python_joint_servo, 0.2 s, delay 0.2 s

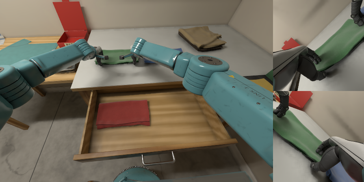R joints 87 1 -87 40 37 -47 60, 755 -44 861, 23 1 -97, 97 0 23, 38, tips 15 20 124, 21 74 125, 4 74 125. L joints 88 19 -89 53 43 -43 55, 761 164 861, 23 0 -97, -97 0 -23, 38, tips 15 -20 124, 21 -73 125, 4 -74 125. Torso joints 242. Base. Head -5 52. Camera 169 -7 1289, 61 -5 -79, -9 -100 0
right.servo_j([1.521, 0.012, -1.515, 0.701, 0.647, -0.821, 1.039])
right.gripper.move(0.038)
right.move_thumb(0.015, 0.020, 0.124)
right.move_index(0.021, 0.074, 0.125)
right.move_middle(0.004, 0.074, 0.125)
left.servo_j([1.539, 0.332, -1.561, 0.925, 0.749, -0.744, 0.960])
left.gripper.move(0.038)
left.move_thumb(0.015, -0.020, 0.124)
left.move_index(0.021, -0.073, 0.125)
left.move_middle(0.004, -0.074, 0.125)
torso.move(0.242)
base.move(0.000, 0.000, 0.000)
head.move(-0.089, 0.909)

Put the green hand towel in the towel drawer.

right.servo_j([1.508, 0.024, -1.534, 0.727, 0.551, -0.788, 1.130])
right.gripper.move(0.028)
right.move_thumb(0.015, 0.025, 0.124)
right.move_index(0.021, 0.067, 0.125)
right.move_middle(0.004, 0.068, 0.125)
left.servo_j([1.537, 0.342, -1.604, 0.951, 0.636, -0.698, 1.085])
left.gripper.move(0.027)
left.move_thumb(0.015, -0.025, 0.124)
left.move_index(0.021, -0.065, 0.125)
left.move_middle(0.004, -0.067, 0.125)
torso.move(0.241)
